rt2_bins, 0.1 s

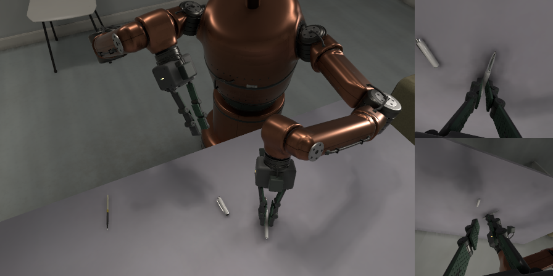R 721 16 962, 30 52 -80, -95 27 -18, 25. L 821 256 774, 37 10 -92, -26 97 0, 10. Camera 1237 242 1585, -60 -23 -77, -36 93 -1

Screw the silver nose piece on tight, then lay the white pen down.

0 128 128 128 128 128 128 208 128 128 128 128 128 128 215
